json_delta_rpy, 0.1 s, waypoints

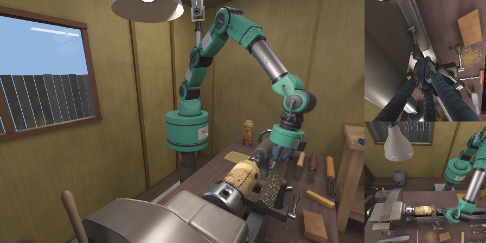R 696 -343 1046, -17 -9 -98, 92 34 -19, 2. Camera 799 -1012 1434, -62 74 -26, 77 64 -3

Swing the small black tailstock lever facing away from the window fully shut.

{"arm": {"position": {"x": -0.4, "y": 4.8, "z": 5.4}, "rotation": {"roll": -0.1, "pitch": -0.2, "yaw": 0.2}}}
